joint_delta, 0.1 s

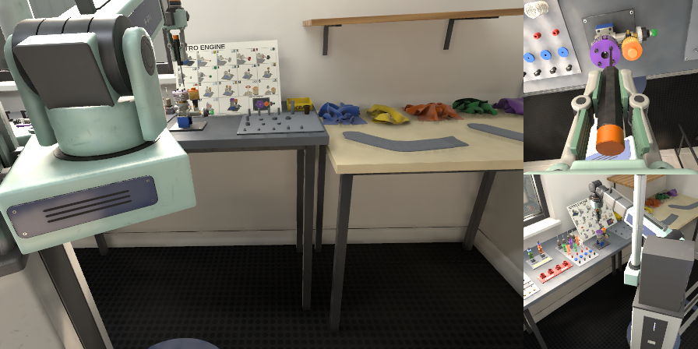R joints -65 108 79 79 0 -108 -169, 302 532 1091, 0 0 -100, 81 -59 0, 17. Torso joints 642. Base. Camera 68 -543 1161, 39 81 -44, 89 -45 -5

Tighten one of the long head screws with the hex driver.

R502496499499504505527483
